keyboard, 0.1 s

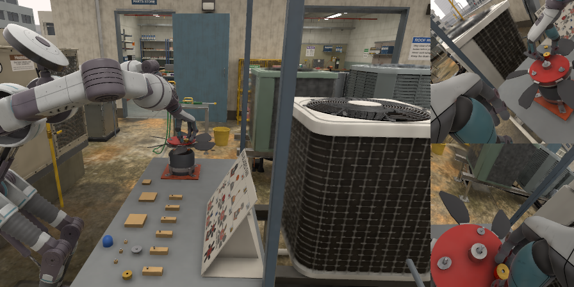R -146 425 1374, 1 100 -1, 73 0 69, 28, tips 22 33 153, 34 82 154, 9 82 154. L -291 307 1686, 1 100 0, -93 1 36, 27, tips 21 -35 153, 34 -81 155, 9 -82 155. Base. Camera 637, 1 31 95, 100 -2 0

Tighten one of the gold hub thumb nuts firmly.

R> q7 x1 L> x1
